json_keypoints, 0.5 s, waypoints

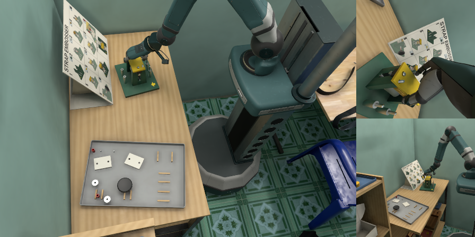R 520 -219 139, 5 -40 -91, 100 4 4, 45, tips 15 5 125, 15 88 126, 6 43 74. Base. Camera 580 617 1083, -17 -46 -87, -97 21 8
{"arm": {"points": [514.2, -171.1, 248.6, 487.7, -220.6, 137.6, 552.9, -217.9, 140.0], "thumb": [15.2, 5.4, 124.6], "index": [14.8, 88.0, 125.8], "middle": [6.4, 43.3, 74.0]}, "base": [0.0, 0.0, 0.000]}

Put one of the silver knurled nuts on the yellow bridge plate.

{"arm": {"points": [528.3, -136.0, 283.0, 512.9, -184.7, 171.6, 562.1, -179.2, 173.4], "thumb": [15.2, 16.4, 124.6], "index": [14.8, 77.4, 125.8], "middle": [6.4, 43.4, 74.1]}}
